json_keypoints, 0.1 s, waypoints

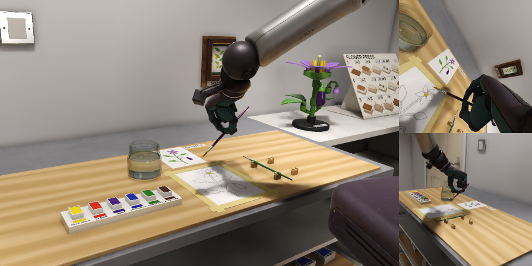R 530 224 104, 18 -36 -92, 93 38 3, 0, tips 18 37 106, 19 53 108, 7 44 65, -10 42 58, -21 40 53. Base. Camera -306 469 359, 94 -20 -28, -19 -98 4
{"arm": {"points": [509.2, 267.3, 213.6, 521.0, 220.2, 103.5, 539.5, 227.8, 104.0], "thumb": [17.5, 36.9, 106.5], "index": [19.3, 52.5, 108.5], "middle": [6.5, 44.2, 64.7], "ring": [-10.4, 42.4, 57.7], "little": [-21.0, 39.9, 53.2]}, "base": [0.0, 0.0, 0.000]}

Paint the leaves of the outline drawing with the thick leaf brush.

{"arm": {"points": [497.3, 320.9, 237.6, 520.4, 257.2, 138.0, 538.9, 266.1, 138.8], "thumb": [18.5, 39.3, 104.2], "index": [19.4, 49.5, 106.0], "middle": [6.5, 44.4, 65.3], "ring": [-10.6, 42.6, 57.2], "little": [-20.3, 39.9, 53.6]}, "base": [-0.9, -0.4, 0.000]}
